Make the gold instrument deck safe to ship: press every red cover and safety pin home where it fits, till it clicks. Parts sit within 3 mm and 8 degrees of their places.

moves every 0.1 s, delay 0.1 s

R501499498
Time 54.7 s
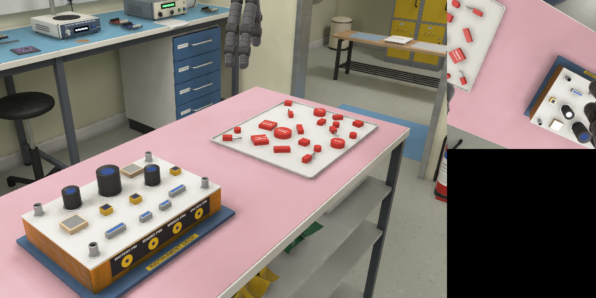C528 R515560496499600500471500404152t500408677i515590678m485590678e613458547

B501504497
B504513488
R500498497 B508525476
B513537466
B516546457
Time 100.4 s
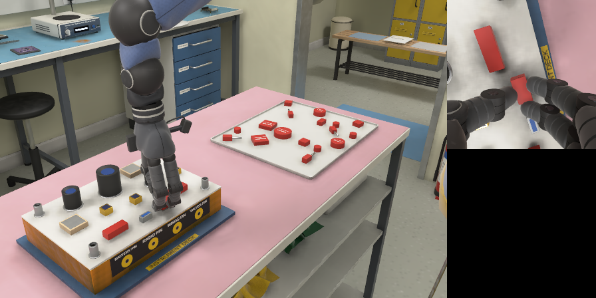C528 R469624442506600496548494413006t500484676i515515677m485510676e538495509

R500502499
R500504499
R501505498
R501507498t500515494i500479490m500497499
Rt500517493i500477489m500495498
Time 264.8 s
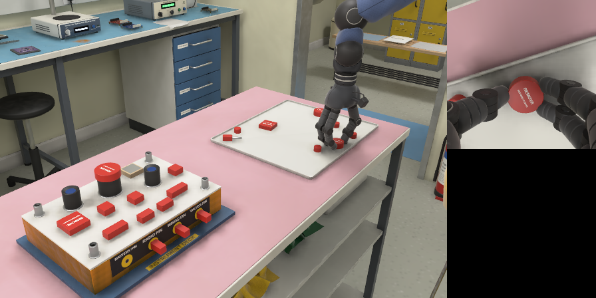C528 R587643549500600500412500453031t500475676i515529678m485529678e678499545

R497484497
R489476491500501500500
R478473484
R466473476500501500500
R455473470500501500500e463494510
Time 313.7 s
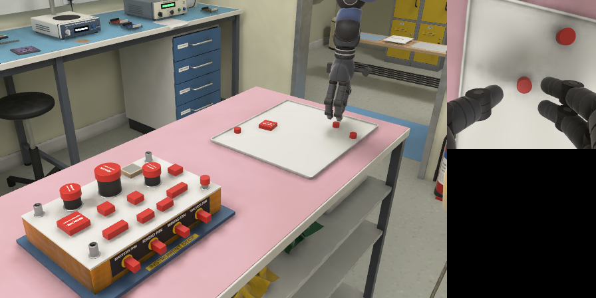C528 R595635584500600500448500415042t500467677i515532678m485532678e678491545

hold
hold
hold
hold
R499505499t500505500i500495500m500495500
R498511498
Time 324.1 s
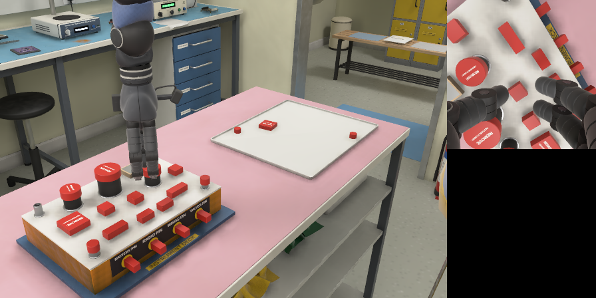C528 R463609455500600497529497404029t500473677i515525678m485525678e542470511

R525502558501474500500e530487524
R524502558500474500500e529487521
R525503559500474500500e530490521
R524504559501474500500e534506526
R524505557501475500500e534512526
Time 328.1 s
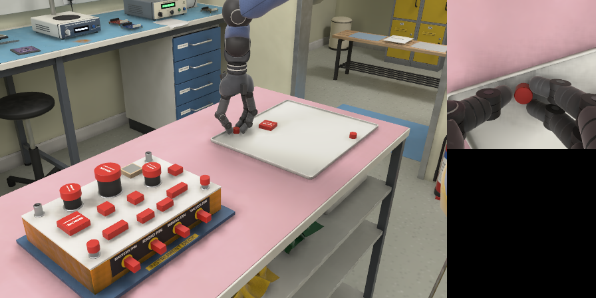C528 R511643572499600500588501548015t500479677i515517678m485516678e599495546

Rt500507499i500496500m500495500
Rt500502499i500500501m500499500
Rt500511495i500494497m500494497
Rt500520491i500487494m500487494
Rt500526488i500482492m500482492
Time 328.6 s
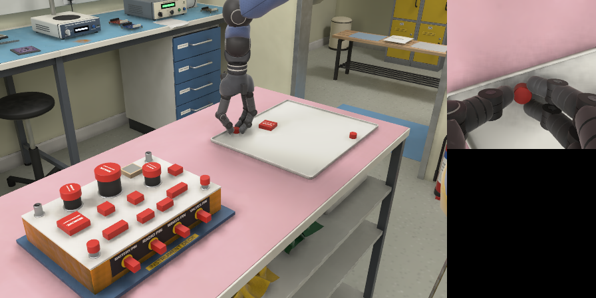C528 R511643572499600500588501548010t500481677i515515678m485513678e600495546

Rt500524489i500484493
R501498499
R501492499i500483493
R499484497
R494475490500498499500
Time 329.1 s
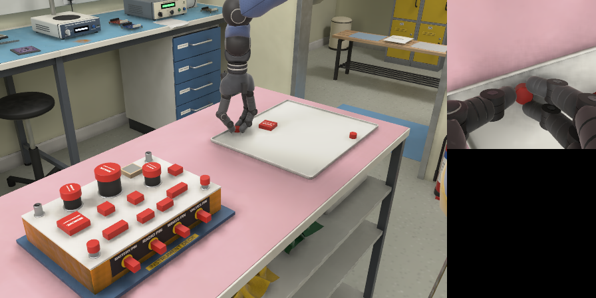C528 R512640572499600500588501547008t500483676i515514677m485512677e600493546

R487470480500495499500
R476467469501492500500
R470469459500491500500e477482493
R466472454500490499500
R465476453500489499500
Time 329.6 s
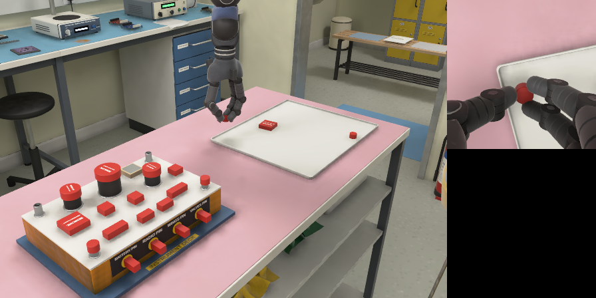C528 R499625556500600501580500559007t500484676i515515678m485511677e592483543

R464481451500488499500
R463480451500488499500t500521490i500481491m500485493
R463482450500488499500
R463483450500488500500e461492479
R463485450500488500500
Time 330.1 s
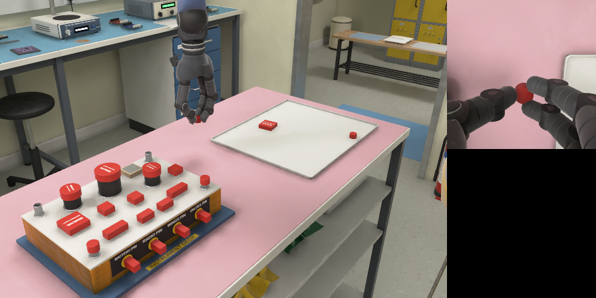C528 R479616530501600501565499576007t500484676i515515677m485511677e573477535

R463485449500488499500
R462485449500488500500
R462489449500488500500
R463490450500488500500
R462490448500488500500
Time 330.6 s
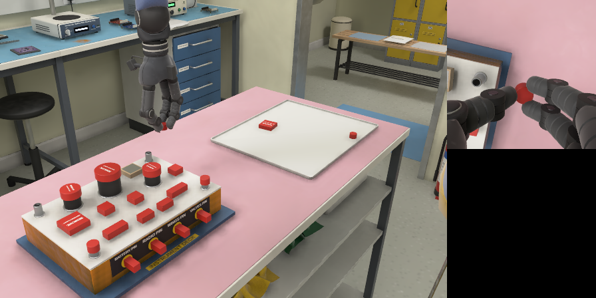C528 R458610503501600502546498589007t500484676i515515677m485511677e552474521

R463491449500488500500e458498464
R462492449500488500500
R462493448500488500500
R462495448500488500500
R463496449501488501500
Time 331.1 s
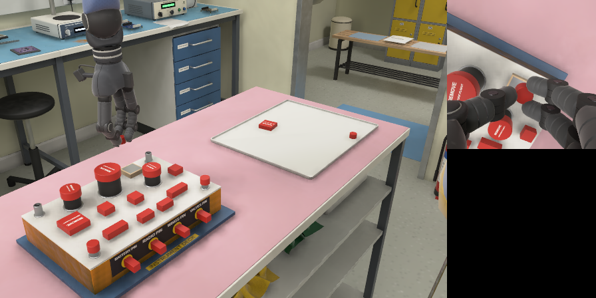C528 R440607478502600502527498596007t500484676i515515677m485511677e535472505

R463497449501488501500
R462499448500488500500
R462502448500488500500
R463506450501488501500
R466510453501489501500
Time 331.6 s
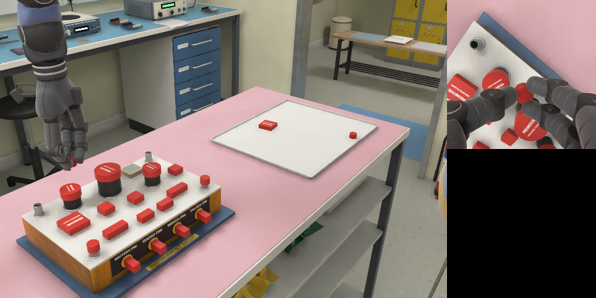C528 R417608449501600503503497600007t500484676i515515677m485511677e512476473

R473516461501491501500
R481520472500493501500
R490519485
R497515495
R501507500
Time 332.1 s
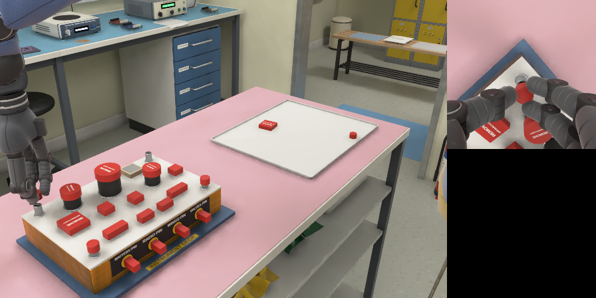C528 R407617436501600503492497600007t500484676i515515677m485511677e505485456

R502502501
hold
Rt500520491i500480491
hold
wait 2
R502499500
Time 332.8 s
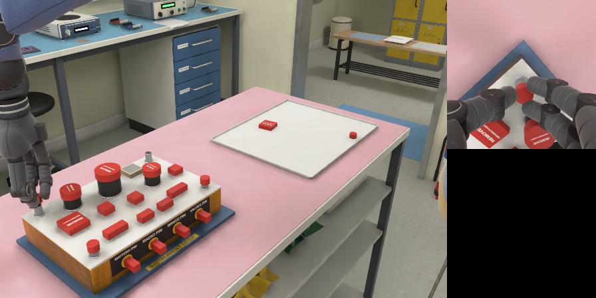C528 R407618436500600503493497600007t500483676i515515677m485511677e505486457

hold
hold
hold
R501499498502500501500
R501500497504500502500
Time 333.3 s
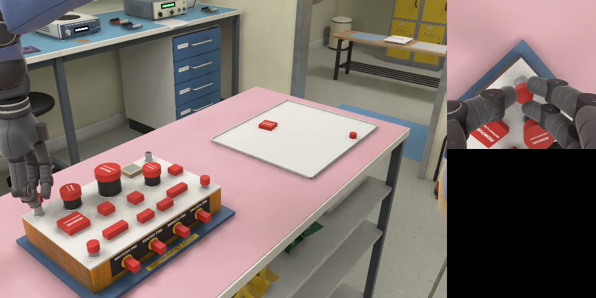C528 R407618437500600504493496600007t500483676i515515677m485511677e505486457

R501500497
R501500498
R501502499
R501504499
R501505499
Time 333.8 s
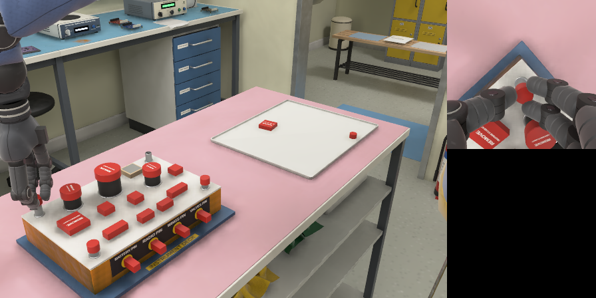C528 R407619436499600507493493599007t500483676i515515677m485511677e505486456

R501505499
R501506499
R501505500
R501504499
R501505499
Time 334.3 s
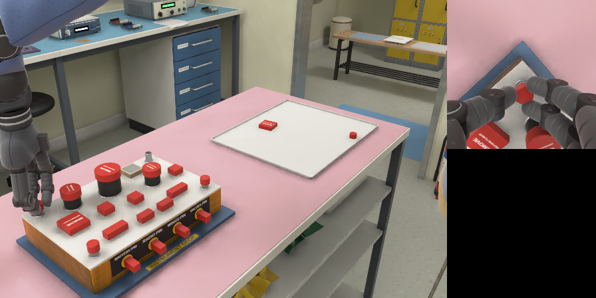C528 R407622436499600507493493599007t500483676i515515677m485511677e504488456

R501505499
R501503499
R501499499
R501495499
hold
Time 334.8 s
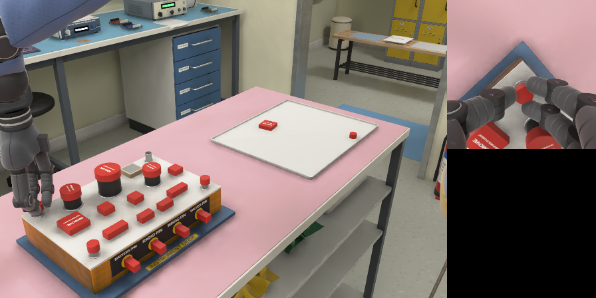C528 R407622436499600507493493599007t500483676i515515677m485511677e504489455

hold
Rt500515493i500485493m500489495
R501497499t500505498i500495498m500496499
Rt500499500i500501500m500501500
R501498499t500498500i500502500m500502500
Rt500497500i500503500m500503500
R501497500t500496500i500503500m500503500
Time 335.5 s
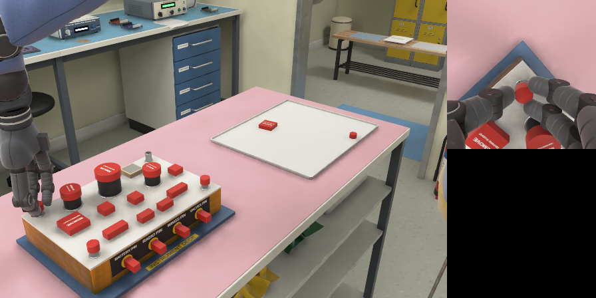C528 R407622436499600507493493600013t500480676i515518678m485514678e505488456

R501490500t500488500i500513500m500516500
R502482501t500481500i500522500m500525499
R507474507500503500500t500475500i500526500m500526500
R515471515500507500500t500483500i500518500m500520500
R526471527500511500500
